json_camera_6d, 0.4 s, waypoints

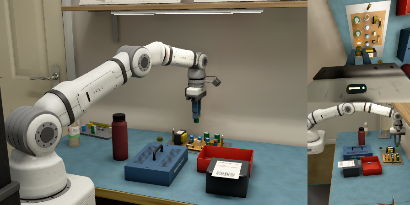R 176 51 1554, 2 97 25, -45 23 -86, 21. Base. Camera 546, -2 -97 -24
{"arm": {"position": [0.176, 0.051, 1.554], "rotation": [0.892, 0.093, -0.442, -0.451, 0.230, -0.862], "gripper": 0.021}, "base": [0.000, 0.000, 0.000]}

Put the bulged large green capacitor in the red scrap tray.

{"arm": {"position": [0.208, 0.087, 1.413], "rotation": [0.892, 0.093, -0.442, -0.451, 0.231, -0.862], "gripper": 0.000}, "base": [0.000, 0.000, 0.000]}
